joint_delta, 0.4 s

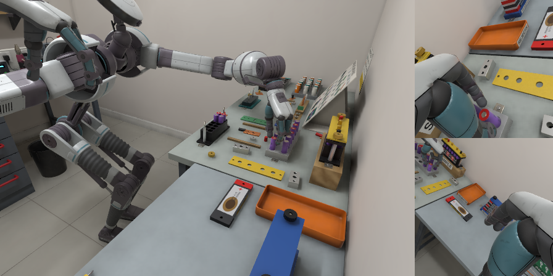R joints 147 111 -54 126 -72 102 -162, 341 -542 1161, 1 0 -100, 100 1 1, 119, tips 21 -14 152, 30 130 154, 6 130 155. L joints 116 16 -71 83 73 -67 6, 832 -171 880, 1 0 -100, -53 85 0, 17, tips 22 -32 154, 23 -84 155, 9 -54 93. Torso joints 269. Base. Camera 733 -971 1296, -16 86 -49, 98 20 2

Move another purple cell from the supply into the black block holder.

Rt500500500i500500500 L498501500500498502500495t500495500i500505500m500500500 B500500500
